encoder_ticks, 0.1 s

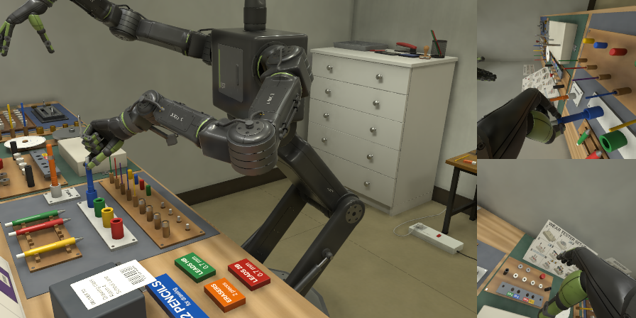R joints 106 37 -72 74 -107 90 -146, 606 -232 355, 0 0 -100, 100 0 0, 96, tips 15 -12 123, 21 106 124, 4 106 125, -13 107 122, -28 104 102. L joints 65 46 -74 121 35 -50 -15, 517 77 117, 74 10 -67, -14 99 -1, 2, tips 16 -33 124, 16 -56 126, 6 -44 69, -10 -41 61, -22 -40 56. Torso joints 377. Base. Camera 629 1128 505, -41 -84 -36, -90 44 0
3251,2471,1230,2890,825,3071,388,96,15,-12,123,21,106,124,4,106,125,-13,107,122,-28,104,102,2783,2568,1207,3419,2450,1479,1880,2,16,-33,124,16,-56,126,6,-44,69,-10,-41,61,-22,-40,56,377,0,0,2048

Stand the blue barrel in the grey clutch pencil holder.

3249,2472,1230,2893,824,3070,389,96,15,-12,123,21,106,124,4,106,125,-13,107,122,-28,104,102,2799,2571,1200,3422,2459,1477,1884,3,16,-31,124,16,-58,126,6,-44,70,-10,-41,61,-21,-40,56,379,0,0,2048
